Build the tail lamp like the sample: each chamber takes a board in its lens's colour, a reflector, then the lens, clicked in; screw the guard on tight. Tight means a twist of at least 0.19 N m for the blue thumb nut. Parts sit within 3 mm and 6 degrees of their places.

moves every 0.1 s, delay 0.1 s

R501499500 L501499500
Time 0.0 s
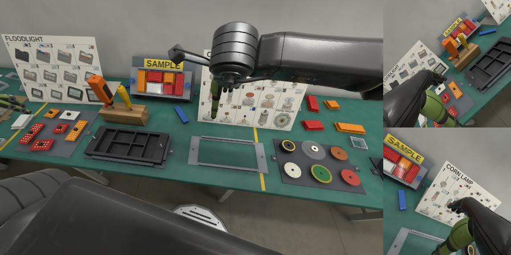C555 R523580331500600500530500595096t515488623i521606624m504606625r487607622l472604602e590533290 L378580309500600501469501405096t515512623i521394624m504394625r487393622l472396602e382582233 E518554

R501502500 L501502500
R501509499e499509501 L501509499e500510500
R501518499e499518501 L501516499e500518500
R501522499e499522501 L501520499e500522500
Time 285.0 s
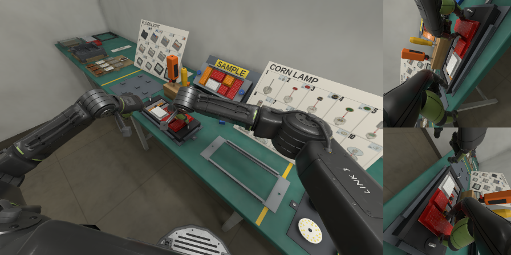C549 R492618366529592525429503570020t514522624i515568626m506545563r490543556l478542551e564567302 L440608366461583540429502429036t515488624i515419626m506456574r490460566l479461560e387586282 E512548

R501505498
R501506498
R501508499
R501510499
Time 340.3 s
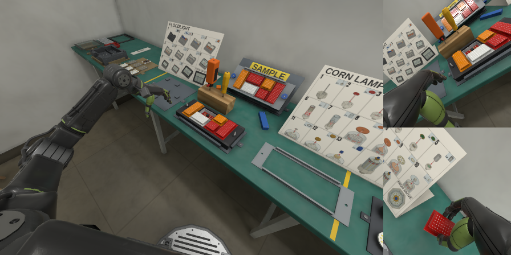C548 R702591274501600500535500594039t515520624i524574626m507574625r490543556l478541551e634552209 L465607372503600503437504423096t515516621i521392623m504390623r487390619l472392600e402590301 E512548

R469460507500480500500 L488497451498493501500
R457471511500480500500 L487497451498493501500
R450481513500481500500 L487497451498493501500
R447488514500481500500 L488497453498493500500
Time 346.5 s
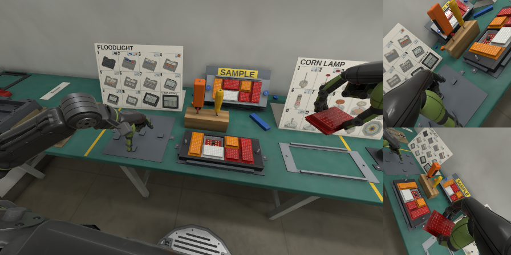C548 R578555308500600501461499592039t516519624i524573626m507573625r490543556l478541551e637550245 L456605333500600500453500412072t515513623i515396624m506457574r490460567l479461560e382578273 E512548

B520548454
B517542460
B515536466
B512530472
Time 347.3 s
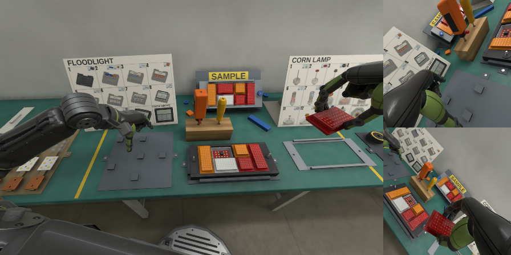C549 R578556308500600501461500592039t516519624i524573626m507573625r490543556l478541551e635550243 L457605333500600500453500412072t515513623i515396624m506457574r490460567l479461560e381578276 E512548

hold
hold
hold
R498500501 L499498500t500498500i500501500
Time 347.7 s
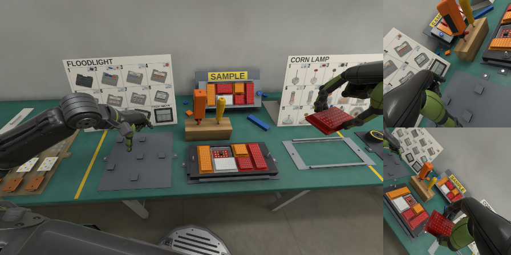C548 R578556308500600501461499592039t516519624i524573626m507573625r490543556l478541551e634550244 L456605333500600500453500412072t515513623i515396624m506457574r490460567l479461560e380578277 E512548

R492507502500502500500 L500488500t500488501i500512501
R485516504500503500500 L501476502t500486501i500512501
R477526508499505500500 L507467510t500485501i500510500
R471532511499506500500 L514464520500499500500t500486500i500510499
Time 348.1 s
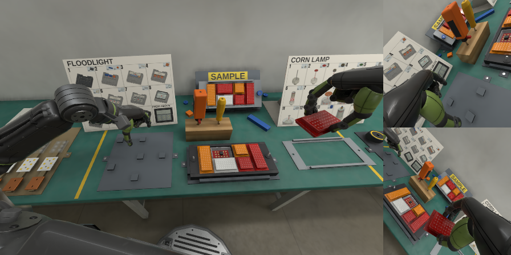C548 R574561309500600500464500593039t516519624i524573626m507573625r490543556l478541551e634551246 L457598334500600500453500411053t515500624i516408626m506457574r490460567l479461560e381577279 E512548

R468535513499507500500 L522473531500495501500t500487500i500511500
R467536512499507500500 L528484538501491503500t500488500i500511500
R467536511499507500500 L531492540501489503500t500498500i500502500r500499499
R467535511500507500500t500517497i499491498 L532497539502488503500t500493499i500507499m500500498r500499498l500500498
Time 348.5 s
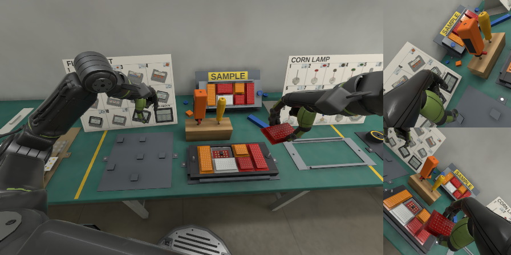C548 R559576314500600498473502596039t516519624i524573626m507573625r490543556l478541551e630555256 L466588348498600500462499408031t515485624i516421626m506457574r490460566l479461560e397582299 E512548

R467535510500507501500 L532503538502488502500t500498500i500504500m501500500r500499500l500500499
R467535510500506501500 L533508536502488502500t500497500m500500501r500500501
R468534510499506500500 L534514534502488502500t500497500i500504500m500500501r500500501
R468535511499507500500 L535518534502488503500t501489498i501511498m500500497r500500497l500499498
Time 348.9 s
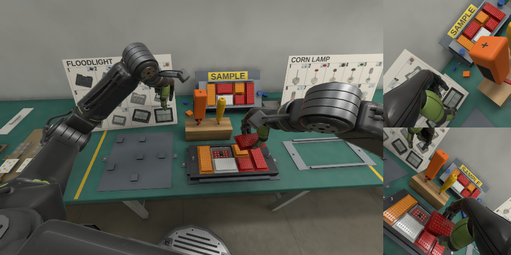C548 R545592319499600497483503598039t515519625i524573625m507573625r490543556l478541551e621562270 L480590365494600500479499402026t515482624i516425625m506457574r490460566l478461559e416582313 E512548

R469534511500507500500e472518526 L533519534501489502500t500498500i500503500m500500499r500500499l501500500
R471533509500506500500e473516522 L531520535501489502500t500503501i499496501m500500501r500500501
R479526506500505500500 L523521538502488502500l500500501
R487520503500503500500 L515522542502488502500l500500501
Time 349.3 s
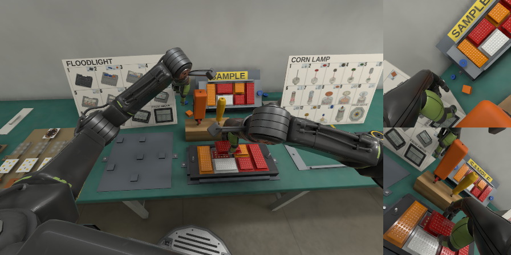C549 R532607323499600496492504600039t515519625i524573625m507573625r490543556l478541551e609570281 L494599380491600499495498400022t515479624i515427626m506457574r490460566l479461559e435581319 E512548

R495509501 L504520545501488502500
R498502499 L496520546501489502500
L490523543501490502500
R500499499 L489527536502491502500
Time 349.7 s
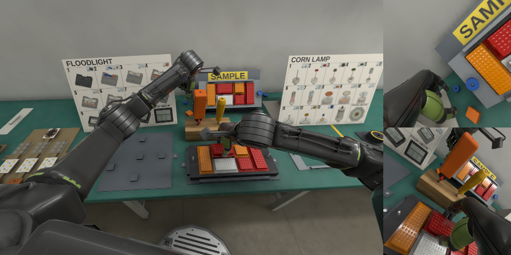C549 R530611324498600496494504600039t515519625i524573625m507573625r490543556l478541551e606573283 L495607399487599497512499401025t515481625i515425626m506457574r490460566l479461560e450577322 E512548

Rt502518496 L492527523502494501500
L496523509
L497514501
hold
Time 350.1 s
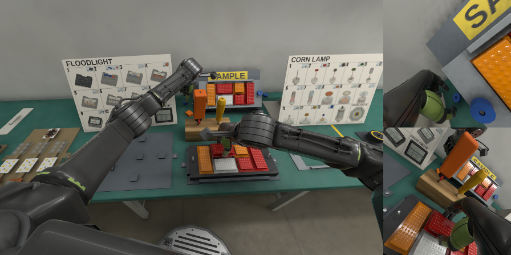C549 R530611324498600496494504600039t516519625i524573625m507573625r490543556l478541551e606573283 L493617408486599497519499402025t515481625i515425626m506457574r490460566l479461560e460575322 E512548

L498501499
hold
hold
R500501500501500501500
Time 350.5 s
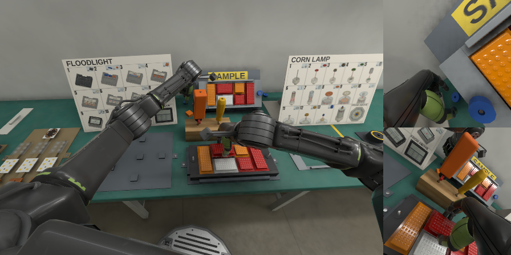C549 R530611324498600496494504600039t516519624i524573625m507573625r490543556l478541551e606573283 L493618408486599497519500402025t515481625i515425626m506457574r490460566l479461560e459576322 E512548

R499503501
R499504501501500501500
R498504501501500501500
R499505500
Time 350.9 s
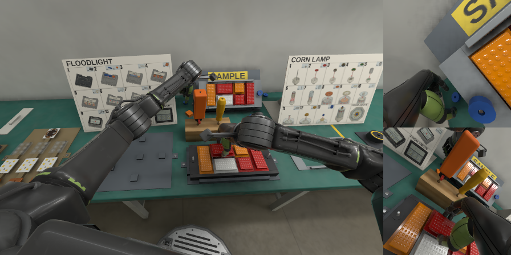C549 R529612325497600497494503600039t516519624i524573625m507573625r490543556l478541551e606574283 L492618408486599497519500402025t515481625i515425626m506457574r490460566l479461560e459576322 E512548

R500505499
R501504500
R502503502
R503502503
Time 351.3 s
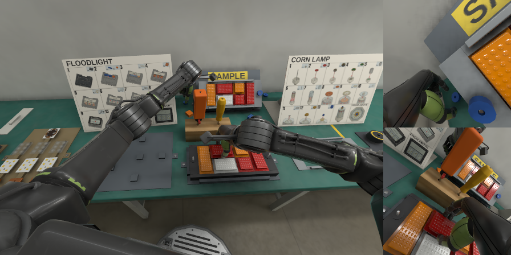C549 R530615325497600497494502600039t516519624i524573625m507573625r490543556l478541551e606576282 L492618408486599497519500402025t515481625i515425626m506457574r490460566l479461560e459576322 E512548

R502503502
R502503502
R502503501501501500500
R500503499503501499500
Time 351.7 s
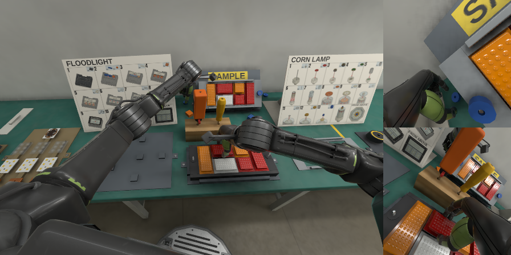C549 R531616326497600498494502600039t516519625i524573625m507573625r490543556l478541551e607577281 L492618408486599497519500402025t515481625i515425626m506457574r490460566l479461560e459576322 E512548

R499503497504500498500
hold
hold
R499499499t501516497i499493499m499493498
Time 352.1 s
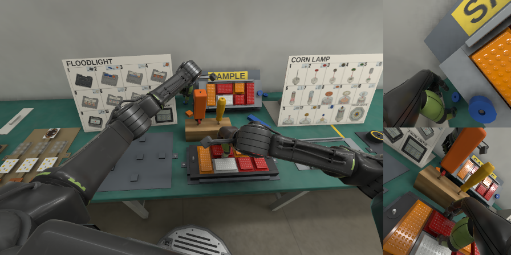C549 R531617326498600501494498600039t516519624i524573625m507573625r490543556l478541551e607578281 L492618408486599497519500402025t515481625i515425626m506457574r490460566l479461560e459576322 E512548

R499497500t501507499i500497499m500497499
R500494500t500499500i500501500m500501500
R500491500t500497500i500502500m500502500
R499490500i500502500m500502500
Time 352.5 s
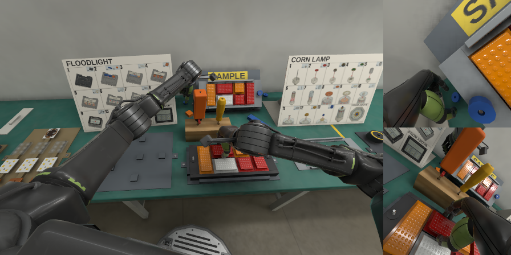C549 R531616326498600501494499600042t516517625i524574625m507574625r490543556l478541551e607577281 L493618408486599497519500402025t515481625i515425626m506457574r490460566l479461560e459576322 E512548

R499491498
Ri500501500m500501500r500499501l500499501
R500497499t500501500r500500503l501498503
Rr500499504l501498505
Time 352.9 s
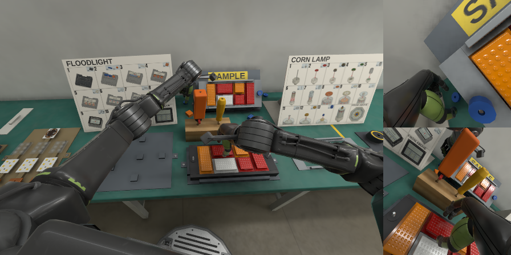C549 R531614326498600501494499600045t515516624i524576625m506576625r490543556l478541552e607576282 L493618408486599497519500402025t515481625i515425626m506457574r490460566l479461560e459576322 E512548

Rr500498507
Rt499506500i499494500m500494500r500498507l500500506
Rt500502500i499499500m500499500
R500500498t500508499i499497500m500497499r500500501l500500502
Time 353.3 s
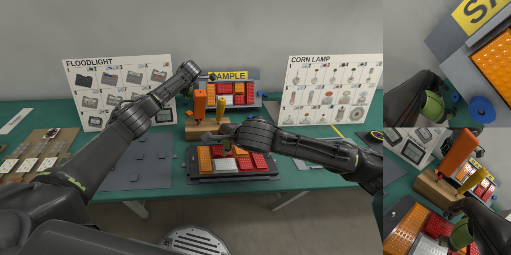C549 R531613326498600501494499600038t515520624i524573625m506573625r490541565l478539558e607576282 L492618408486599497519500402025t515481625i515425626m506457574r490460566l479461560e459576322 E512548

R500501498t500504500i500495500m500495500r500500501
R500502499t500504500i500495500m500495500l501500500
R500503499t500503500i501495500m500496500
R500504499t500504500i500496500m500496500
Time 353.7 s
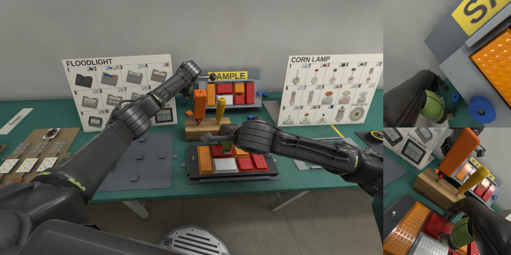C549 R531614326498600501494499600029t515525624i523569625m506569625r490541566l479539559e607576281 L492618408486599497519500402025t515481625i515425626m506457574r490460566l479461560e459576322 E512548

R499505499t500504499i500498499m500498499
R499505499t500510498i499495499m500495499r500500497l500500498
R500507499t501517495i499492498m499492497l500500497
R500509500t502516496r500500497
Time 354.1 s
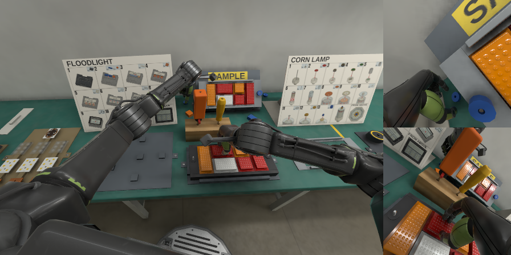C548 R530615326498600501494498600021t514528624i523563624m506564624r490541564l479539558e607577282 L492618408486599497519500402025t515481625i515425626m506457574r490460566l479461560e459576323 E512548

R501511501t502515496r500500497l501501497
R501513502t500495502i501507502m501506503r500500502l500500502
R501515500t500490504i501509503r500499503l500500504
R500499500500500500500t500487504i502511503
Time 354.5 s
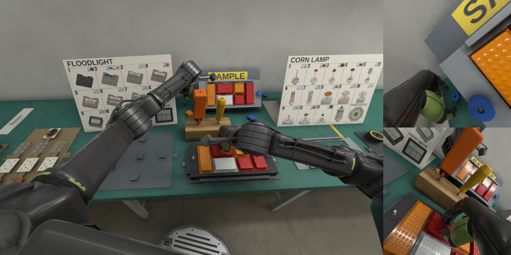C548 R530616327497600502494498600008t515537621i523559623m506560623r490540563l479539557e607578282 L493618409486599497519500402025t515481625i515425626m506457574r490460566l479461560e460576323 E512548

R500500499499500499500t500486504i502511503m500506502r500500502
Rt500487503i501506501
Rt500493501i500499499m500501500
Rt499494501i499496499m500499500
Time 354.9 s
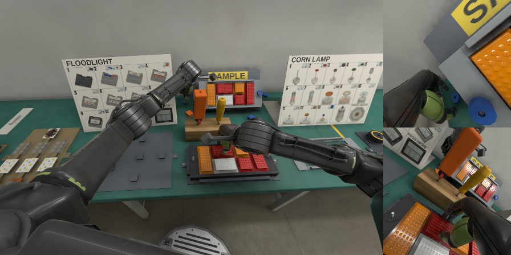C549 R531615327498600501494498600025t516528625i524569626m506567625r490540566l479539560e607577281 L493618408486599497519500402025t515481625i515425626m506457574r490460566l479461560e459576322 E512548

hold
R500503497 L499500499
L499507500
L500514501
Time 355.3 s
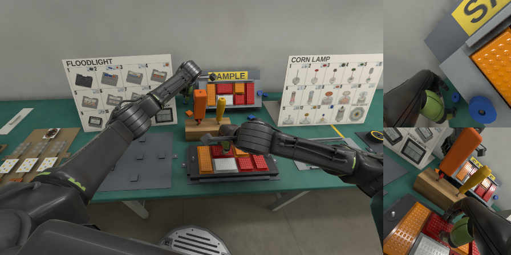C549 R531615327498600502494498600022t516528624i524565625m506566625r490540566l479539560e607577281 L492619408486599497519500402025t515481625i515425626m506457574r490460566l479461560e459576322 E512548

L502517501
L502515500
L501509499
hold
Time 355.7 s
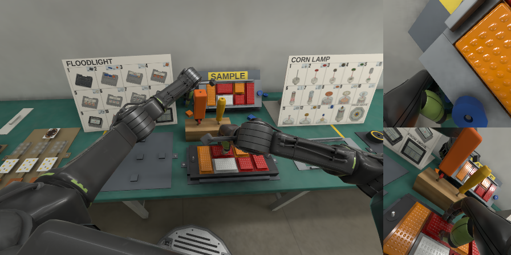C549 R531615327498600502494498600022t516529624i523565625m506565625r490540566l479539560e607577281 L493625409486599497519500402025t515481625i515426626m506457574r490460566l479461560e462578321 E512548

Rt498493501
hold
Li501499500
L500499499499500500500
L500497499
Rt498492501 L500497499499500500500
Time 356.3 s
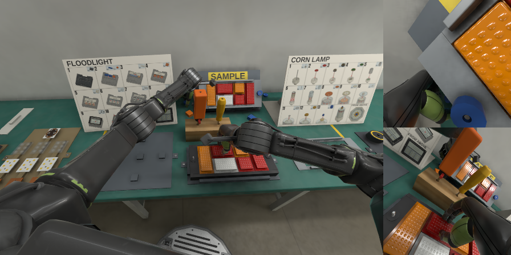C548 R531615327498600502494498600022t515529624i523565625m506565625r490540566l479539560e607577281 L493625409486599497519500402025t515481625i515425626m506457574r490460566l479461560e462578321 E512548

hold
hold
hold
hold
L499498498
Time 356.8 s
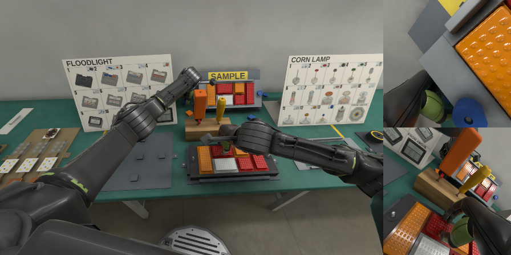C549 R531615327498600502494498600022t515528624i523565625m506565625r490540566l479539560e607577281 L493625409486599496519499402026t515481625i516425626m506457574r490460566l479461560e463577321 E512548

L499497497
hold
hold
hold
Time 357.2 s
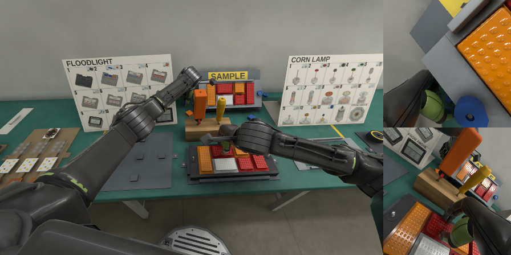C549 R531615327498600502494498600022t515528624i523565625m506565625r490540566l479539560e607577281 L493624409486599497519499402026t515481625i516425626m506457574r490460566l479461560e462577321 E512548

R500494497t498479500i500512500m500512500 L500500500t500487500i500512500
R500486498t498472500i500516500m500516500 L501500500501500500500
R500481499t500484499 L501499500t500497499i500504499
R503483499t501500500 Lt500493498i500507498m500500499r500500499l500500499
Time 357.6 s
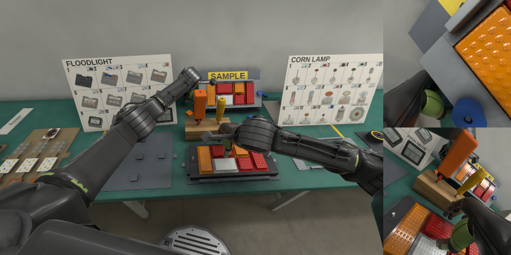C549 R531612326498600501494498600057t513507625i524578625m506578625r490540566l479539560e606576282 L493625409486599497519500402011t515471625i516434626m506457574r490460566l479461560e462577321 E512548

R516489502499500500500t502507500 Lt501486496i502514496m500500497r500500497l500500497
R532496505t501506500 Lt502479494i503520494l501500497
R544499507499500500500e530492471 Lm500500497r500500497
R549500508499500500500e531490467 L500497498m500500497r500500497l501499498
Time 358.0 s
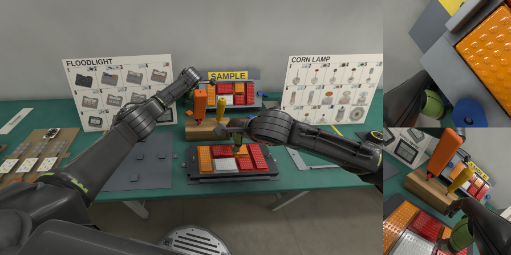C549 R540609328498600500494500600055t515511624i524581625m506581625r490540566l479539560e612573278 L493625409486599497519500402008t515470624i516436625m506456571r490460564l479461557e463577321 E512548

R551499509499500500500 L499489498500502500500m500500497r500500497l501500498
R551499508498500500500 L499480498500505500500m500500497r500500497l500500498
R550499508 L502469494500511500500m500500497r500500497l500500498
R551499508499500499500 L505461488500515499500
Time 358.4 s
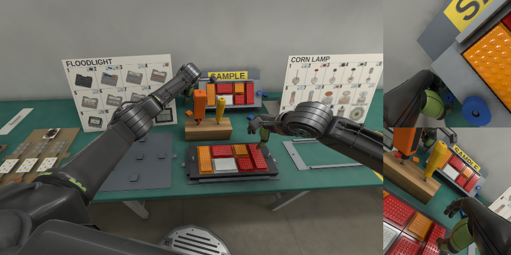C549 R562609332499600498494502600055t515512624i524581625m506581625r490540566l479539560e624569263 L493619409486599498514500401008t515470624i516436625m506456568r490460560l479461554e460577322 E512548

R552499508499500499500 L509460480500518499500m500500497r500499497l500499498
R551499508498500500500 L513464473500519500500
R550499509 L514470467499518500500e481500500
R550499509499500499500 L513475464499518500500m500499498r499499499l500499499e481500500
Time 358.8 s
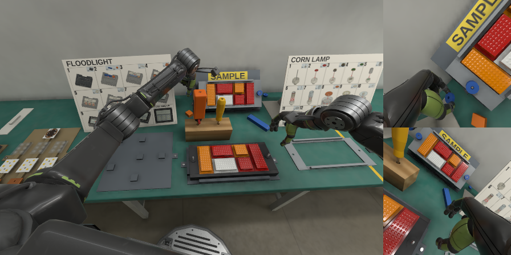C548 R585609336499600495494505600055t515512624i524581625m506581625r490540566l479539560e630567252 L498603400486599503487501401008t515470624i516436625m506456564r490459557l479460552e450577323 E512548

R551499509499500499500 L505481460499519500500
R551498509499500500500e503494493 L494488456499519500500
R550498508499500499500 L482496458499518499500r500498499
R550498508499500499500 L474503460498518499500
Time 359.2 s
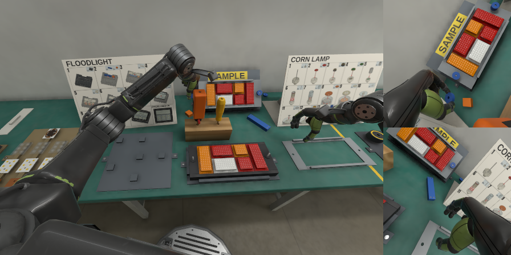C548 R608609340499600493494507600055t515512624i524581625m506581625r490540566l479539560e632565247 L499596383487599507460501408009t515470624i516436625m506455563r490458556l478459551e438579321 E512548

R550500508499500499500 L471508463498519500500
R550501509499500499500 L470509464499519500500
R546508508499499499500 L472509463499518500500
R540515507499499499500 L475509461499518499500
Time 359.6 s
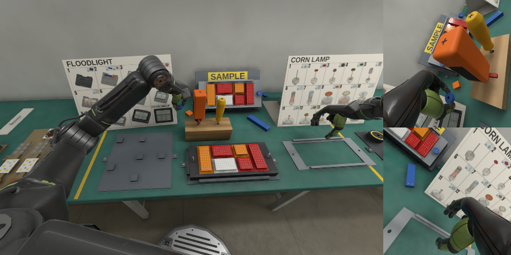C548 R630610344500600491494509599055t515512624i524581625m506581625r490540566l479539560e631564249 L487599367489599510437501422009t515470624i516436625m506455563r490457556l478459551e420585313 E512548

R525520504499500499500 L485509457499519499500
R509519501 L496508455499518500500
R501512499 L509507455499513500500
L519506455498507500500
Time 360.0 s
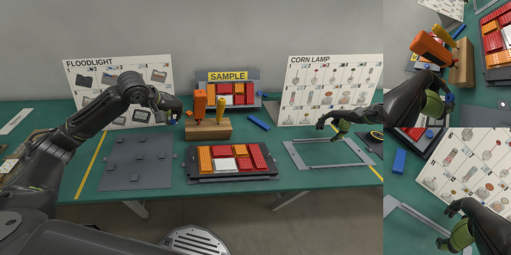C548 R639619346501599489493511599055t515512624i524581625m506581625r490540566l479539560e629567253 L483603349491599513419501441009t515470624i516436625m506455563r490457556l478459551e406588303 E512548

L523504459499503500500
L521503465
R499498500 L514502475
L508501484
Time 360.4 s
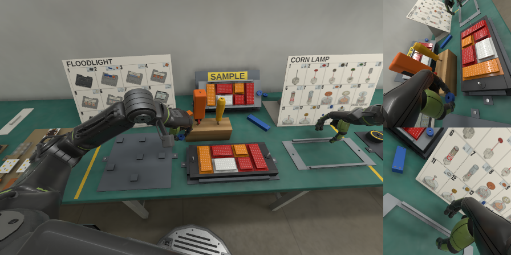C548 R639619346501599489493511599055t515512624i524581625m506581625r490540566l479539560e629568253 L493605332492599512416500445009t515470624i516436625m506455563r490457556l478459551e408592304 E512548

L503500493
hold
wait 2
Lt503481494
hold
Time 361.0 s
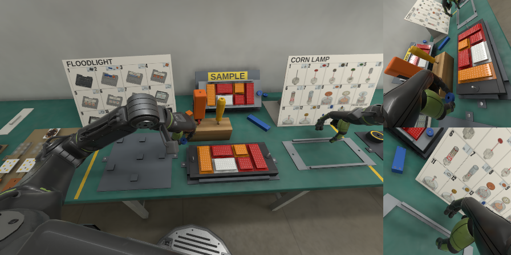C548 R639619346501599489493511599055t515512624i524581625m506581625r490540566l479539560e629568253 L494606330492599512417500445009t515470624i516436625m506455563r490457556l478459551e411593304 E512548

hold
R498498499
hold
hold
